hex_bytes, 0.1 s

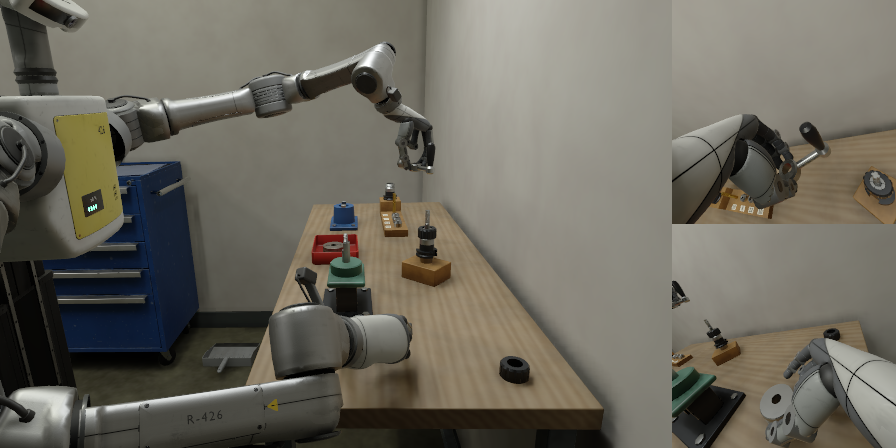R 49 375 637, -7 58 81, 100 0 8, 46, tips 12 8 134, 16 92 135, 7 47 80, -11 43 71. L 185 162 1067, 0 100 0, -90 0 -44, 23, tips 15 -31 134, 27 -70 135, 7 -68 135, -11 -47 60. Camera 413, -1 28 96, 100 3 0

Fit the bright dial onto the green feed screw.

7EC8068528008008009B480280C8008007E78008008008008008008007FF800800800800800ED4800800800800800800800800800800800800
